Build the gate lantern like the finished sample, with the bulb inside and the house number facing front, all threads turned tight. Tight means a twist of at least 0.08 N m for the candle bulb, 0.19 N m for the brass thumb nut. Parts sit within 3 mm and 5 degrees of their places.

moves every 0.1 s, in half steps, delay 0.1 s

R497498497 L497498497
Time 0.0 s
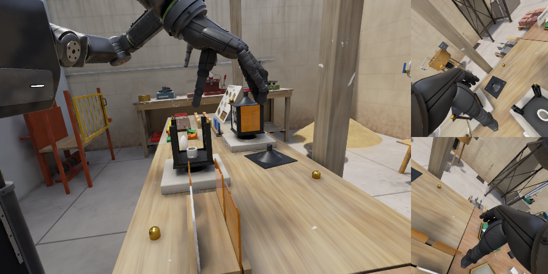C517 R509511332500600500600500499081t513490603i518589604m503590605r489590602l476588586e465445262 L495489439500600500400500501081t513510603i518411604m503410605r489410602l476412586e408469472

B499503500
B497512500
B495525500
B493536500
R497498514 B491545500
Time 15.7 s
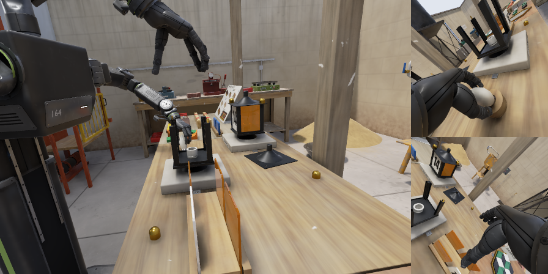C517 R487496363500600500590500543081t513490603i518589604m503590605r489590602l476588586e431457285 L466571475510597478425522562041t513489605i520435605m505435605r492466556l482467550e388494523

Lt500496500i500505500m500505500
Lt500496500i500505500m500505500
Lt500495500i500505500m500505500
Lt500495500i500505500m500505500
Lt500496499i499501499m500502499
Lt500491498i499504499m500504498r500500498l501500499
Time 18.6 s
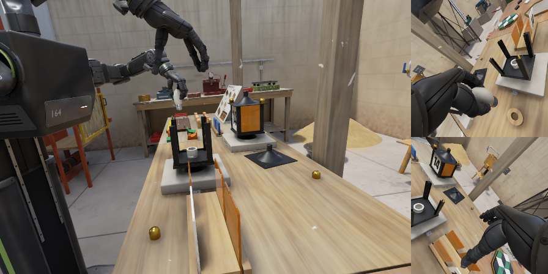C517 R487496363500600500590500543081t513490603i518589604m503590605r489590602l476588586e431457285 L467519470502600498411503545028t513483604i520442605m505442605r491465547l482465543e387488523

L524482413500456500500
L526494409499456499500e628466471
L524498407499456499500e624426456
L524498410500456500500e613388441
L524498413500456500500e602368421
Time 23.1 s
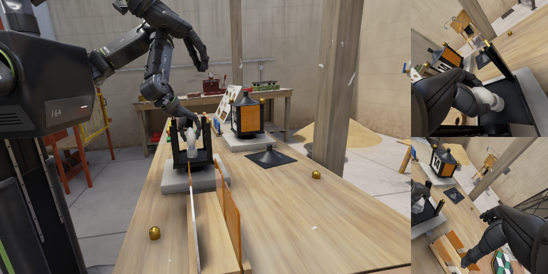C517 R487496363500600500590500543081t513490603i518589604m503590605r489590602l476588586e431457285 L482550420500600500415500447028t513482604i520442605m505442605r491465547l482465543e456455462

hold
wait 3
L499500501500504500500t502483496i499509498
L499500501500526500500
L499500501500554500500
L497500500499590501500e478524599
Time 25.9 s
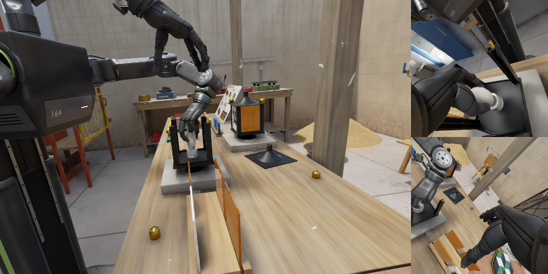C517 R487496363500600500590500543081t513490603i518589604m503590605r489590602l476588586e431457285 L482549420500600499573500568030t513481605i521439606m504439607r491464547l482465543e454485487

L499496501500408500500t501503500i500497500m500499499e459484553
L499498501500384500500t500506500i500493500m500494499r500500501l500500501
L497498500499370501500i499494500m501495499r500501504l500501503e448450550
L496498499499372501500t499504500i499496500m502496499r500501503
L496496496497390500500i499500500m501499500r500501505l501502504
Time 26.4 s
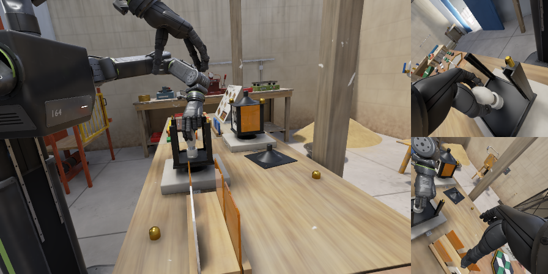C517 R487496363500600500590500543081t513490603i518589604m503590605r489590602l476588586e431457285 L483549421501600501513498599041t514486605i521432606m504433606r491464549l482465544e446479498

L496494496497412500500m501501500r500500503l501501503e489418483
L494496497496426501500l501501503e493458490
L492500497497422503500i500501500r500500502e493526518
L496500499500400500500e499570528
L503496503500376497500l500500501
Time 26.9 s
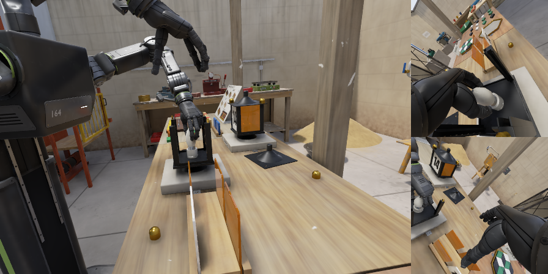C517 R487496363500600500590500543081t513490603i518589604m503590605r489590602l476588586e431457285 L481549420498600501445499583043t513488605i520432606m505433605r492465553l482467549e442468498

L507494502499364496500r500501501e542546468
L504494499499362496500t500495500i500505500m500505500e564506428
L501496496500364497500e576462388
L500496497503374497500i500505500m500505500e570436368
L500498500503392497500t500496500i500506500m500505500e551422368
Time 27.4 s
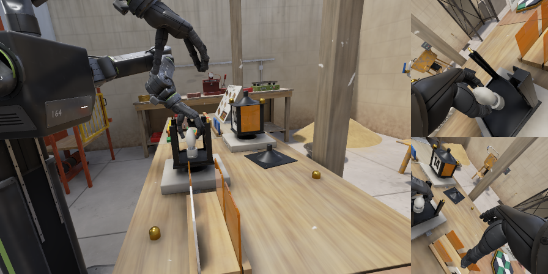C517 R487496363500600500590500543081t513490603i518589604m503590605r489590602l476588586e431457285 L482548420498600499400498499037t513485605i520436606m505436605r492466555l482467550e451475490

L499498501503434497500t500496500i500506500m500505500e526434400
L497498503503492500500t500499500i500506500m500505500
L499498504503550500500t500498499i500503499m500501499e481474521
L497498503501596501500t501491498i499505498m500503498r500500499l500500499e462502579
L496498501500620500500t501484497i499508498m500506498r500500497l501500498e447544618
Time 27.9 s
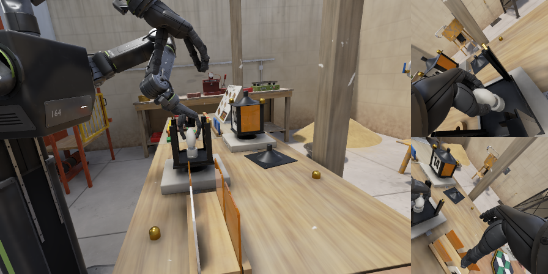C517 R487496363500600500590500543081t513490603i518589604m503590605r489590602l476588586e431457285 L482548420500600499406500465031t513484605i520441606m505441606r492466555l482467550e456463475

L496498501499632499500t501482496i499509498m500507498e432574637
L497498503499632499500t501484496i499510498l501500498e430578623
L499498504499628499500t502486496m499508497r500500498l501500498e443544580
L497498503499620499500i498511497r500500498
L497498503497606497500t501487497i498512497r500500498l500500498e486480508
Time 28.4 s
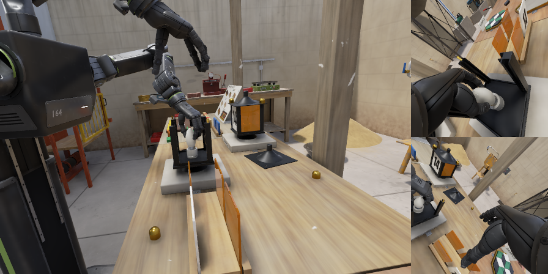C517 R487496363500600500590500543081t513490603i518589604m503590605r489590602l476588586e431457285 L482548420498600501413498549028t513480604i521439606m506440605r492466552l483467548e443474499

L500498503497594497500e497508506
L500498503497590497500m500509497r500500498l500500498
L500498503497604500500
L499496501497620503500
L497496503497632503500r500499498l500499499e550556454
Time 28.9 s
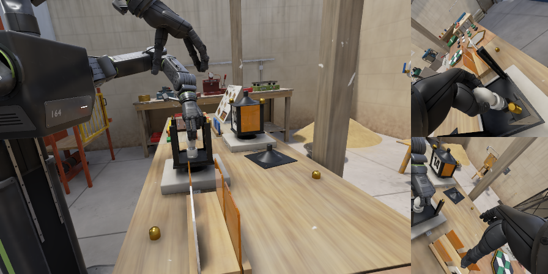C517 R487496363500600500590500543081t513490603i518589604m503590605r489590602l476588586e431457285 L482549420501600502473499596028t513480604i520439606m505440605r492467550l482467545e442477501

L497496503496634501500
L496496501496618501500
L496496501497592503500t501491498i499510498m500507498e546508436
L497496503499550501500t501497499i500503499m500502499
L497494503500514500500t501500500i500499500m500499500r500500501
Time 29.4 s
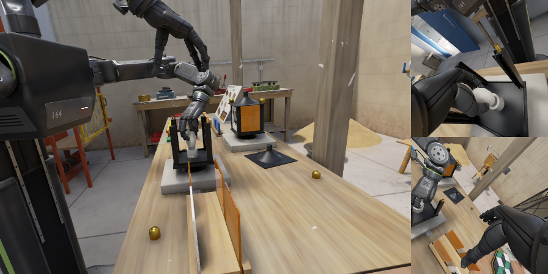C517 R487496363500600500590500543081t513490603i518589604m503590605r489590602l476588586e431458285 L482549420500600500563500578028t512480604i520439606m505440605r492466548l482466544e453486489

Lt501500500i500498500m500498500
L497496503t501501500i500497500m500498500
Lt501502500i500497500m500498500
Lt501506500i500495500m500495500r500500501l500500501
Lt500506500m501494500r500501504l500500503
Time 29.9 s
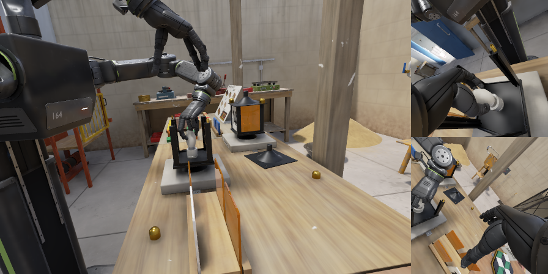C517 R487496363500600500590500543081t513490603i518589604m503590605r489590602l476588586e431458285 L482548420500600500572500570034t512482604i520436606m504436605r492466549l482466544e454485488

Lt500505500i500498500m501497500l500501502
Lr500501503l500501504
Lm500501500r500500502
Lr500500502l500500503
L497500500
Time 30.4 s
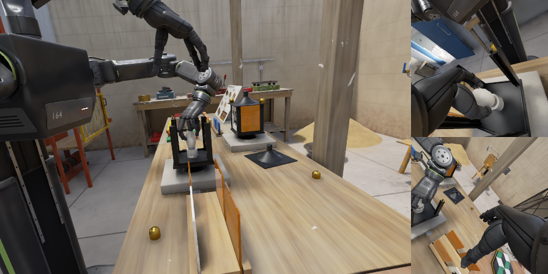C517 R487496363500600500590500543081t513490603i518589604m503590605r489590602l476588586e431458285 L482548420500600500572500570043t512488604i520433606m505432605r492467553l482467547e454485488

Lr500500501
Lr500499501
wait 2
L499498499500480500500
L499498499500454500500
L497498500500420500500e462490550
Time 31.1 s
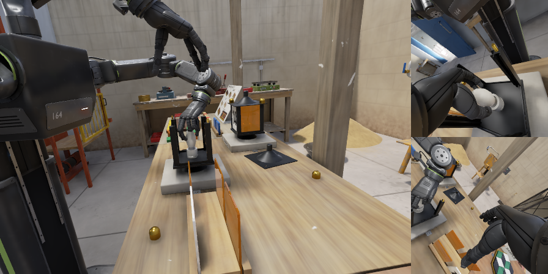C517 R487496363500600500590500543081t513490603i518589604m503590605r489590602l476588586e431458285 L482548420500600500567500574043t512488604i520433606m505432605r492466555l482467549e454485488

L497500503500392500500
L497500503500374500500e445456556
L497498500499370499500
L497496497499384499500
L496494499496404499500e482424493
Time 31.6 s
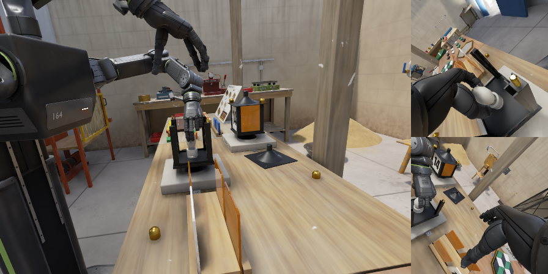C517 R487496363500600500590500543081t513490603i518589604m503590605r489590602l476588586e431458285 L483549421500600502487498599043t512488604i520433606m505432605r492466555l482467549e444478499

L494496497497416500500e490464498
L492498497499412501500e493528518
L499500499500394500500e505562517
L504496501497376497500
L506494500497366494500e546534461
